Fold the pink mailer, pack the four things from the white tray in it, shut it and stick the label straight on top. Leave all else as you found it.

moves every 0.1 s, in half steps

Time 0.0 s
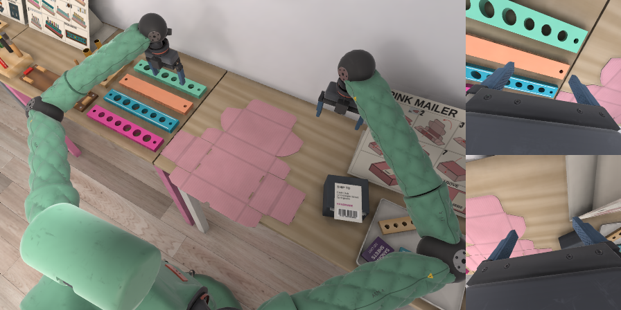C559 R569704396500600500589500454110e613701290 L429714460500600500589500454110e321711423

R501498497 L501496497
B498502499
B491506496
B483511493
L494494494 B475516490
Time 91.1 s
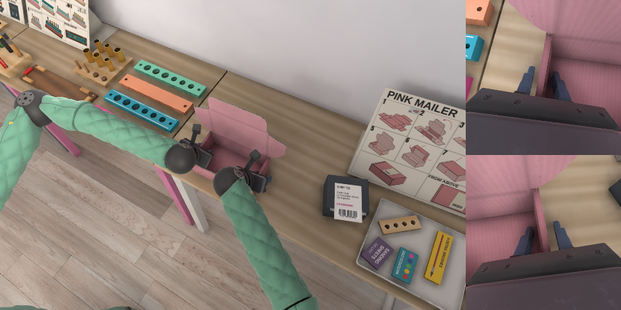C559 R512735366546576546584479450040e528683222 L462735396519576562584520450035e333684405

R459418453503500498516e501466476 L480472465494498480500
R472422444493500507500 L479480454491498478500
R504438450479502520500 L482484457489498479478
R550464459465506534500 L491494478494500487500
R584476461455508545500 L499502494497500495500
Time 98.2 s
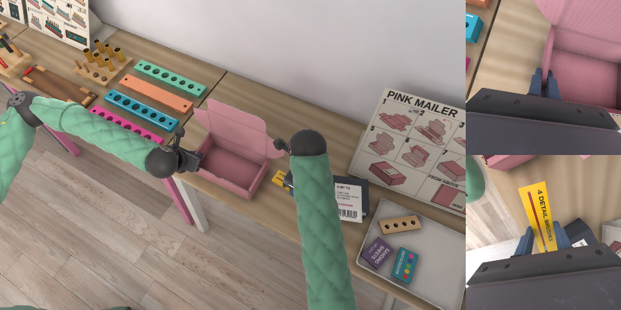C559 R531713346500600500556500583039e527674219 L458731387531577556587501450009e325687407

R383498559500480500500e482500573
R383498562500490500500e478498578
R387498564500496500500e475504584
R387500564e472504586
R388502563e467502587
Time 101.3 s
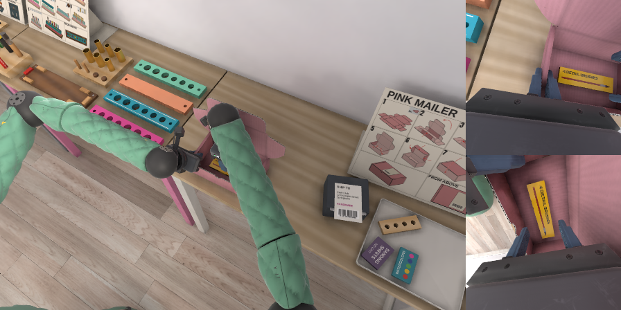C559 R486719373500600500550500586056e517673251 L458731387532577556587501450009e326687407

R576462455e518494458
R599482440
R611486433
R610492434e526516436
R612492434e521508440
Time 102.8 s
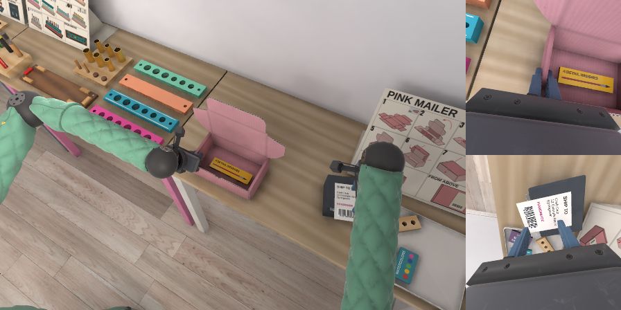C559 R577713333499600500513500599056e528676217 L458731387531577556587501450009e325687407

R621498471501468497500e490508551
R620500472501470497500e486508568
R602516474501474497500e487514570
R577540480501480497500
R553568483501488497500
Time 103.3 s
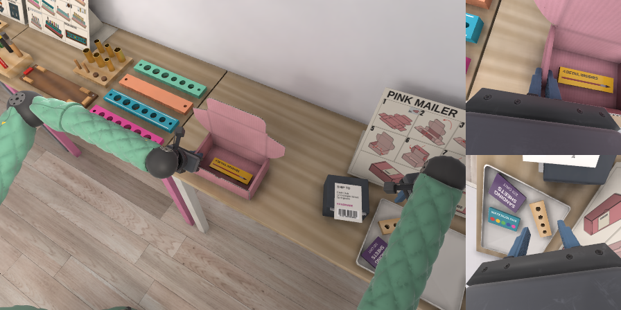C559 R606718325499600500487500599056e527678226 L458731387531577556587501450009e325687407

R529582489
R508554495
hold
R494494501
R496496500
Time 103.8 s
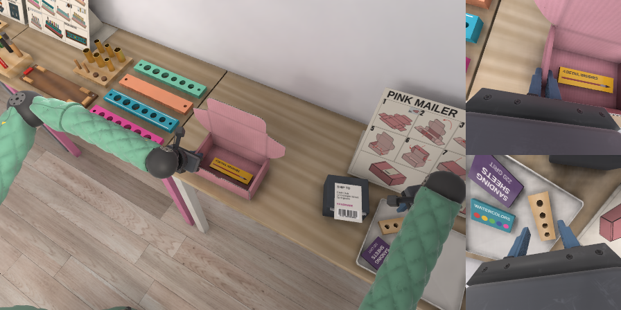C559 R610730323500600500485500599056e527684226 L458731387531577556587501450009e325687407

R497500499
R494518501
R492534503500502500500
R494534501
R496522500e494514528
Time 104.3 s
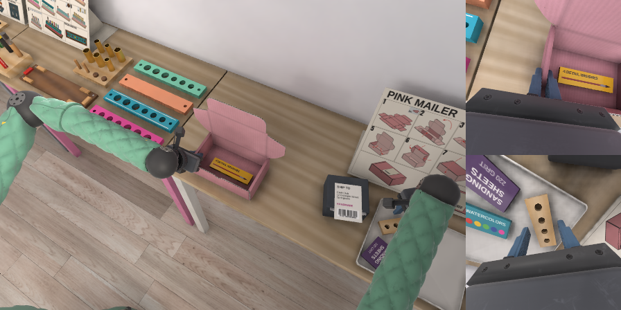C559 R610736324500600500486500599056e528687226 L458731387531577556587501450009e325687407

R496516500
R497514499
R497510499
hold
R496494500500500500477
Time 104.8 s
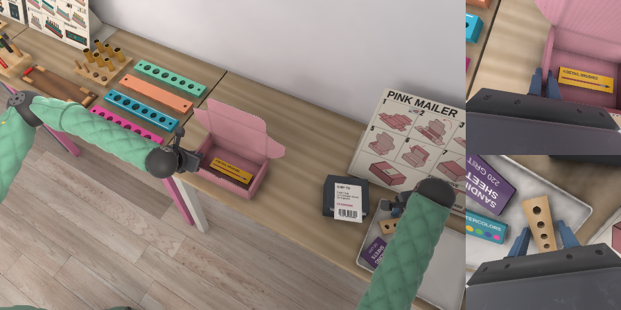C559 R610740324500600500486500599056e528688226 L458731387531577556587501450009e325686407

hold
R496496498
hold
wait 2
R497496499500500500492
R497488499
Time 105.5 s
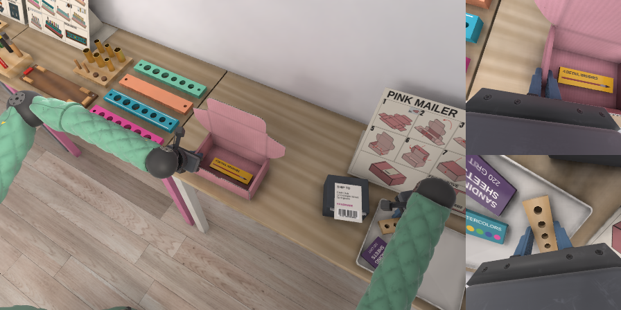C559 R610740324500600500486500599040e528688226 L458731387531577556587501450009e325687407

R494452501
R491410501
R485390502
R477400505499504498500e486458537
R457424510499510498500
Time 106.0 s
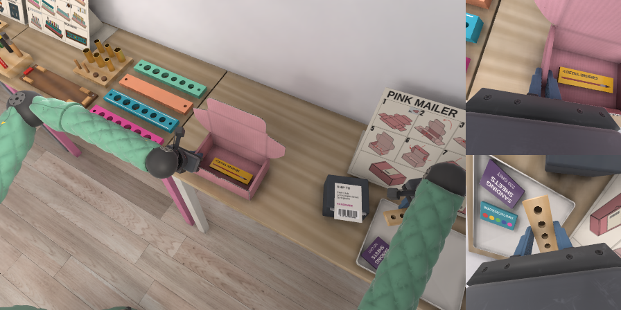C559 R608720325500600500487500599040e527679227 L458731387531577556587501450009e325687407

R431442517500516500500
R405470522501522502500
R387490526501526502500e506502487
R377498530499528503500
R373496530499530503500
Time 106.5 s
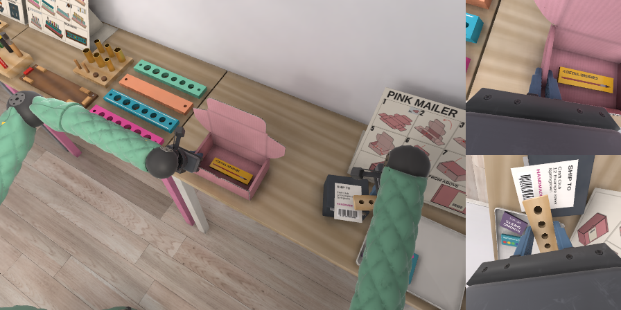C559 R582713332501600500508500600040e528676218 L458731387531577556587501450009e325687407

R374498529500530500500e500508504
R374498529500530500500e499502513
R374496529499530503500e496504517
R373498530499530503500e495504527
R374500532501528502500e494502532
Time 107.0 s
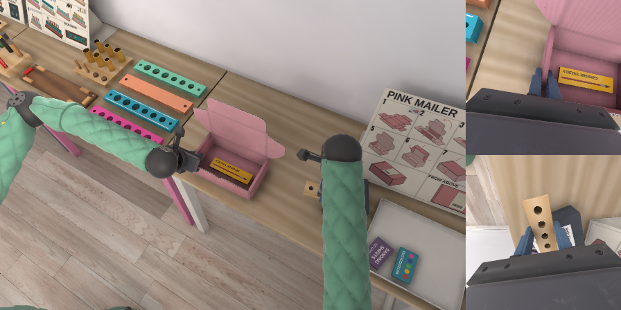C559 R549713341501600500536500593040e528675217 L458731387531577556587501450009e325687407

R376498535501526502500e492500543
R380498542499520503500e487498555
R381500551499512503500
R384500556500506500500
R389500560e476500579
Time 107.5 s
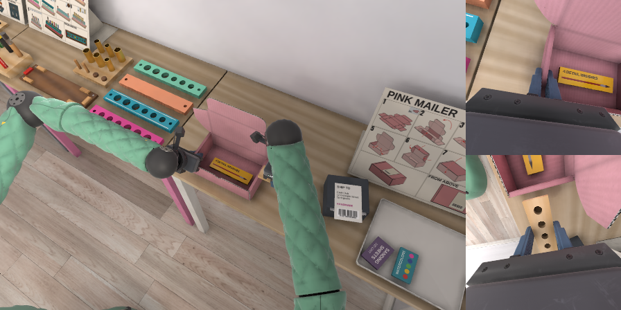C559 R518713353500600500550500587040e525674228 L458731387531577556587501450009e326687407

R387500564e472500584
R388500563e468500588
R392504561e466502585
R400510555e466506581
R425536542e474520564
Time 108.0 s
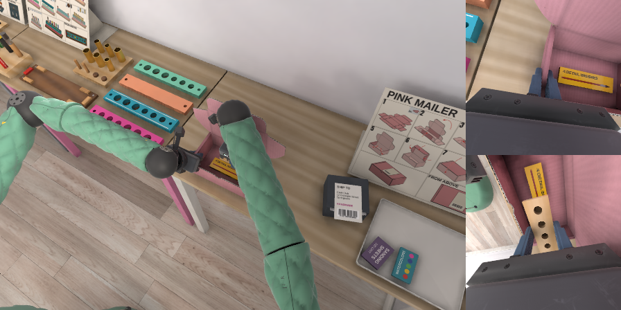C559 R490715371501600500550500587040e518672249 L458731387532577556587501450009e326687407

R460564523
R485588507
R497594499
R501568497e501538509
R499536498500500500515e498520508
